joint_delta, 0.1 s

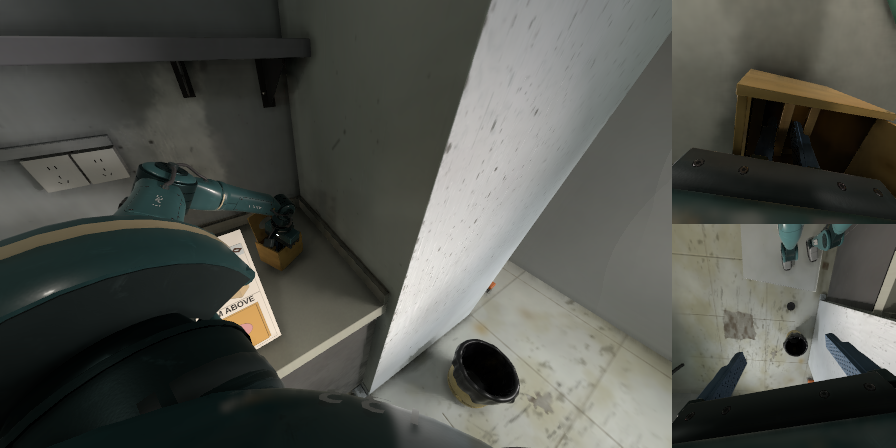R joints 125 60 -100 122 -64 98 -117, 346 -232 1217, 0 0 -100, 0 100 0, 110. L joints 71 72 -107 73 -98 58 -161, 393 578 858, -4 20 -98, -18 96 20, 21. Torso joints 503. Base. Head 41 39. Camera 94 56 1442, 58 51 -63, 66 -75 0

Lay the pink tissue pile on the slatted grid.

L506505501509494509502500 B500500500
